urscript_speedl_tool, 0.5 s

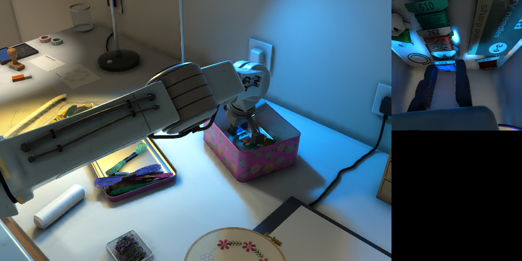R 92 658 926, -10 94 31, -79 11 -60, 30. Camera 684, -1 58 82, 100 2 0

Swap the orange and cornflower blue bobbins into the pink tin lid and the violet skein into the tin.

speedl(in_tool([-0.009, -0.002, -0.055, 0.00, 0.00, 0.00]), a=5)
rq_move(184)
